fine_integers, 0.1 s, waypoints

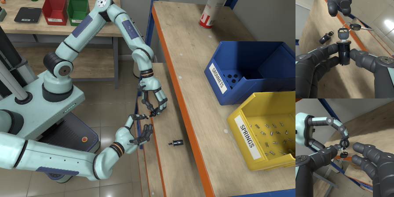R 644 251 116, 2 97 -23, 76 -17 -62, 32, tips 0 -28 176, 15 27 178, -15 26 178. L 639 356 99, 62 -28 -73, -78 -14 -61, 20, tips 0 21 176, 15 -21 178, -15 -22 177. Camera 780 -73 810, -24 52 -82, 80 59 14
64429,25132,11634,-16839,-7642,-6357,3151,0,-2751,17634,1517,2658,17805,-1517,2642,17820,63933,35609,9930,-19539,18796,-10053,2031,0,2092,17590,1517,-2130,17812,-1517,-2248,17745

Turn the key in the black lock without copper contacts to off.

64391,28181,10680,-16857,-6957,-6099,2990,0,-2641,17588,1517,2547,17758,-1517,2531,17774,63961,35585,9934,-19661,18654,-10054,570,0,-406,16449,1517,-21,17012,-1517,-254,16986
